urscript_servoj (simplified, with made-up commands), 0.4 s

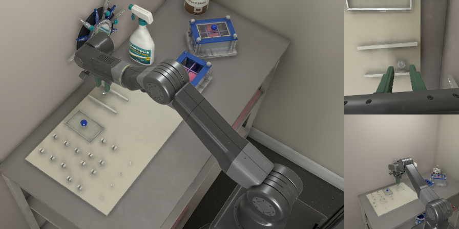R joints 4 76 31 0 73 83, 790 -119 59, 0 0 -100, 100 4 0, 30. Torso joints 537. Base. Camera 78 642 1445, 26 -49 -83, -82 -57 8
servoj([0.0747, 1.3342, 0.5371, 0.0044, 1.2715, 1.4559])
rq_move(185)
set_torso([0.537])
set_base([0.000, 0.000, 0.0000])

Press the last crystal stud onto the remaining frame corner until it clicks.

servoj([0.0763, 1.3364, 0.5400, 0.0050, 1.2651, 1.4531])
